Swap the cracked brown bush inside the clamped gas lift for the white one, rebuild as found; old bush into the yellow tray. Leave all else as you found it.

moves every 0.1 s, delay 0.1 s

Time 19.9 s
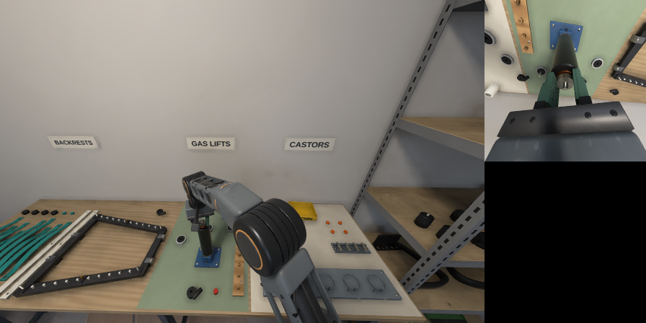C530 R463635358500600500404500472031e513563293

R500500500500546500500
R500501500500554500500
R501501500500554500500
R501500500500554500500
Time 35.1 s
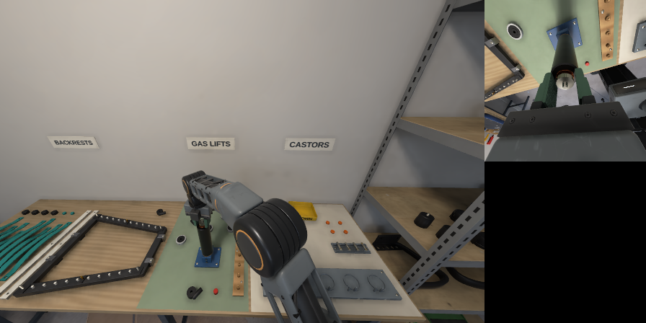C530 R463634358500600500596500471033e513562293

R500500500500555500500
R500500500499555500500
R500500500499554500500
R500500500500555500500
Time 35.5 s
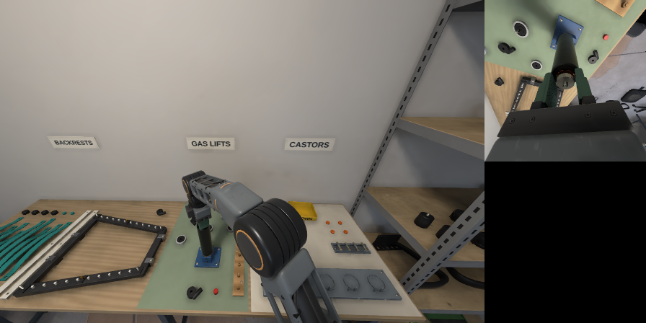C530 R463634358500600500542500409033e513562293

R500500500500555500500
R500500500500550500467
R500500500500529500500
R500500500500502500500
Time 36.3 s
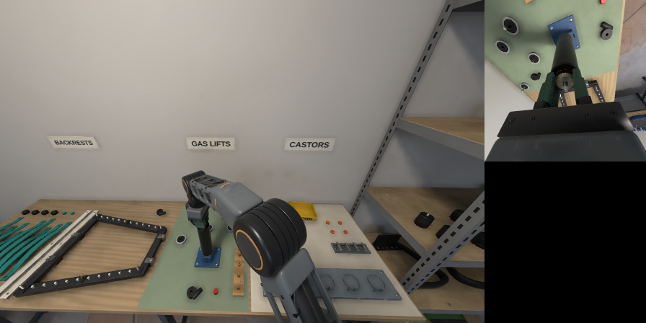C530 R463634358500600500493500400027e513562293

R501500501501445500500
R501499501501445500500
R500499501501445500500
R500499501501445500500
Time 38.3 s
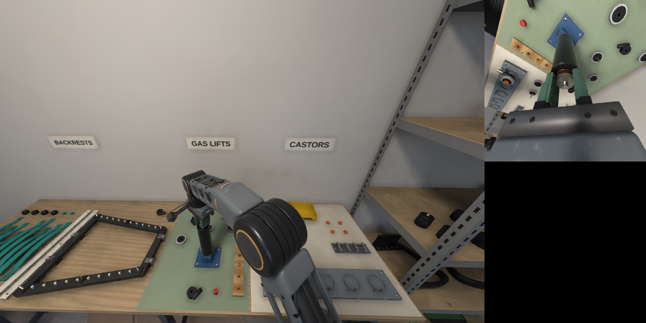C530 R463634357500600500417500556027e514562293

R500497500501445500500
R500497500500448500500
R500497500500468500500
R500497500500489500500
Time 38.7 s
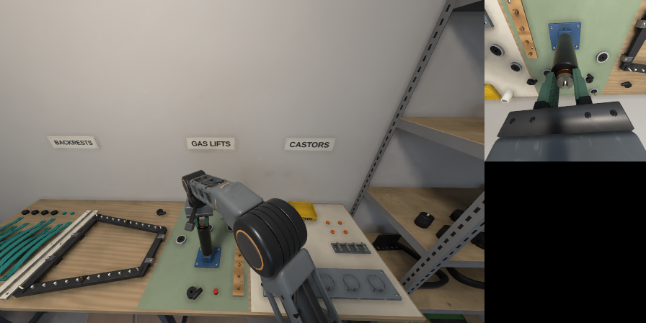C530 R463634358500600500402500478027e513562293

hold
hold
R500500500
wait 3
R500499500500503500510
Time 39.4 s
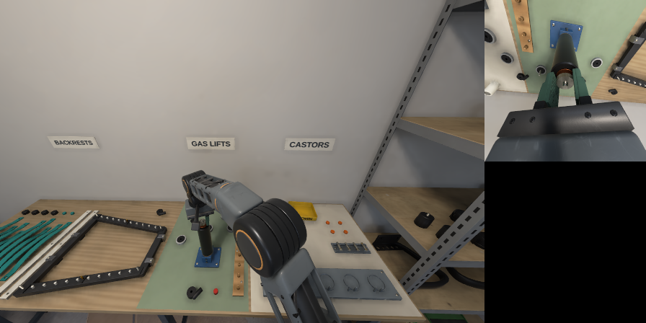C530 R463634358500600500405500469027e513562293

R500498500500509500506
R500498500500527500500
R500498500500545501500
R500499500500554500500
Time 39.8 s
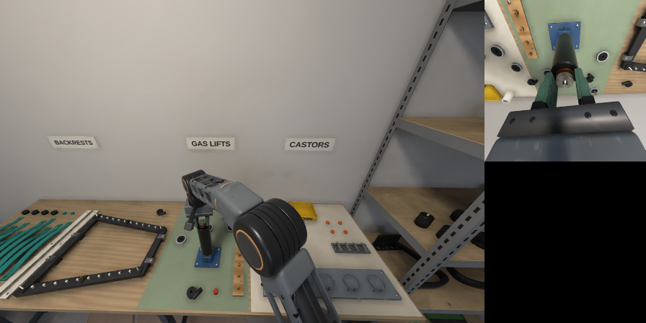C530 R463634358500600500400500498033e513562293

R501500500500555500500
R500501499500555500500
R500500499499555500500
R500500500499555500500
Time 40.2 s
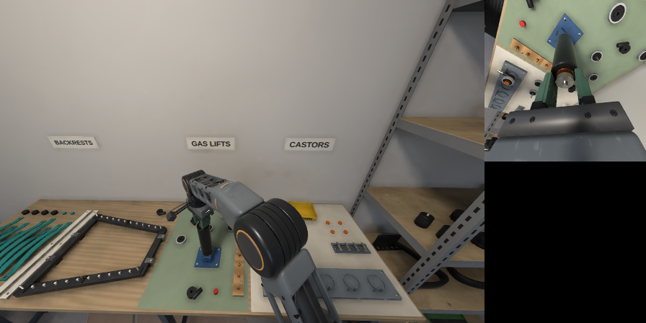C530 R463634358500600500432500573033e513562293

R501500501500555500500
R501500500500554500500
R500500500500554501500
R500501500500555501500
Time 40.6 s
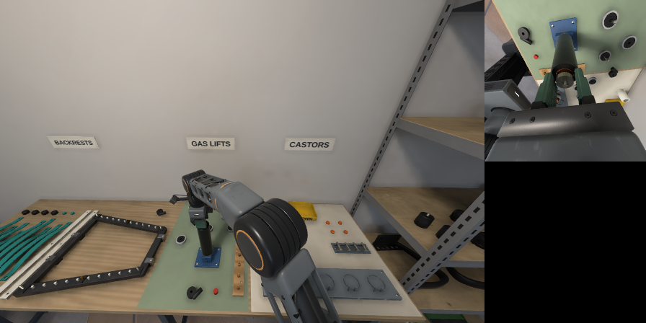C530 R463634358500600500508500600033e513562293

R500500500499555500500
R500500500499555500500
R500500500500555500500
R500500500500555500500
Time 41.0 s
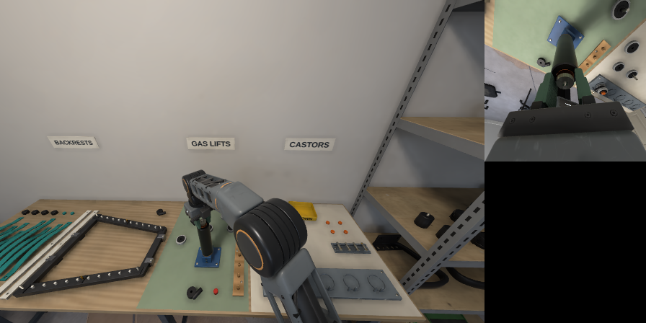C530 R463634358500600500580500560033e513562293

R500500500500554500500
R500501500500554500500
R500500500500555501500
R500500500500555501500
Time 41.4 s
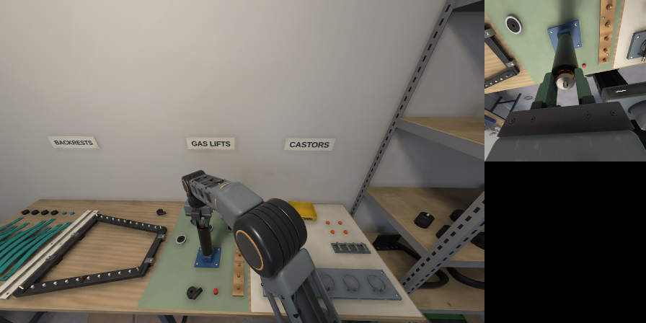C530 R463634358500600500598500481033e513562293

R500500500499554500500
R500500500499555500500
R500500500500555500500
R501500500500555500500
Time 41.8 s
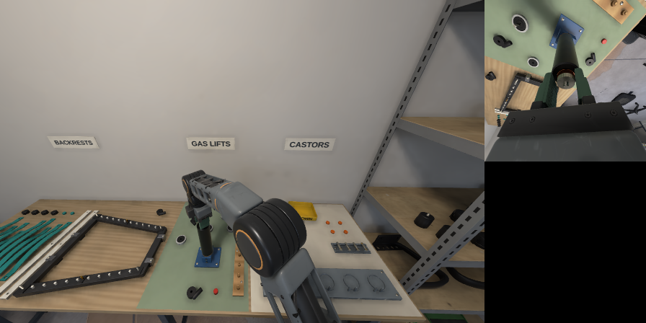C530 R463634358500600500552500414033e513562293

R500500500500555500500
R500500500500554500500
R500500499500550501467
R500500500500529501500
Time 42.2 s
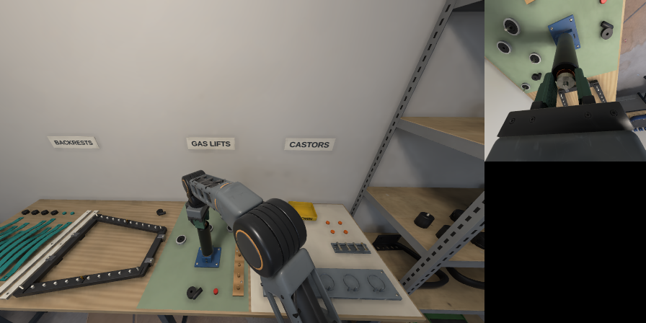C530 R463634358500600500472500404033e513562293

R500500500500502500500
R500500500500475500500
R500500500500455500500
R501500500501446500500
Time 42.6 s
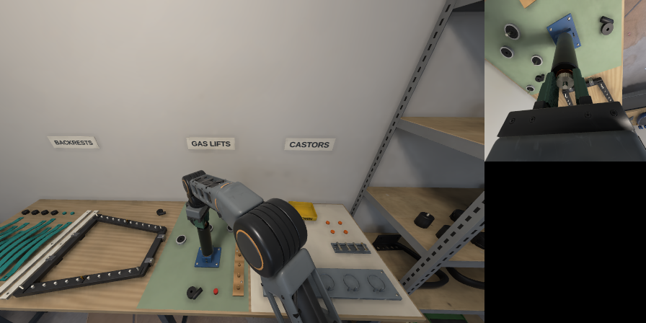C530 R463634358500600500482500402027e513562293

R501499500501445500500
R501499501500445499500
R501499501501445500500
R501499501501445500500
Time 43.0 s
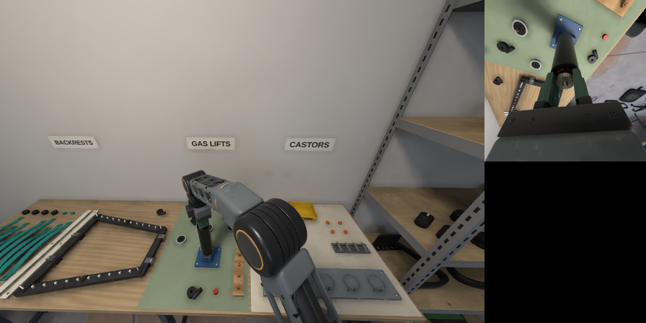C530 R463634358500600500561500421027e513562293

R500499501501445500500
R500499501501445500500
R500499501501445500500
R500499501501445500500
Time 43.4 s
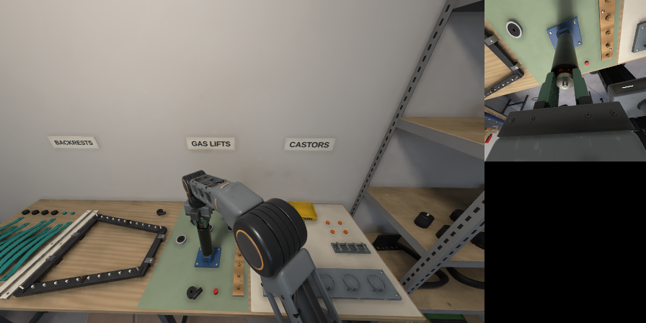C530 R463634357500600499600500493027e513562293

R500498501501445500500
R500498501501445500500
R500498501501445500500
R500498501501445500500
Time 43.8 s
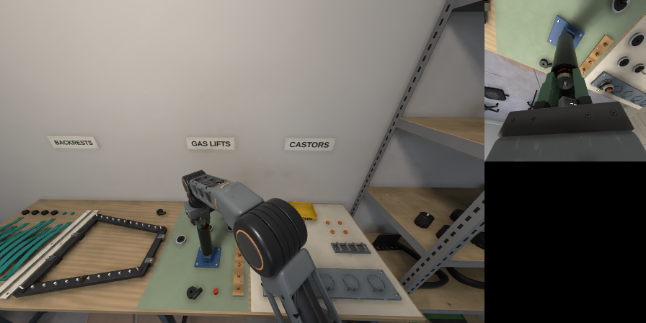C530 R463634357500600499572500569027e513562293

R499498501501445500500
R499498501501446500500
R499498501501445501500
R499498501501445501500
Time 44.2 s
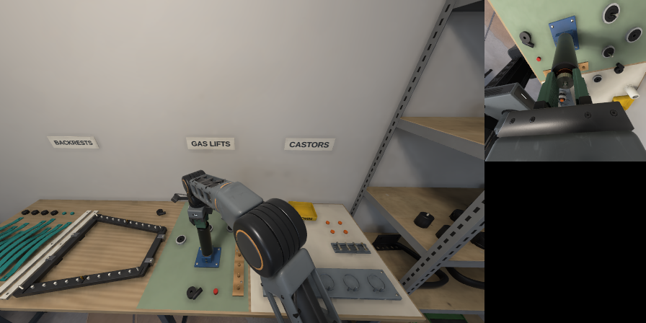C530 R463634357501600499497501600027e513562293

R499498501501445500500
R499498500501445500500
R499497500501445501500
R500497500501445501500
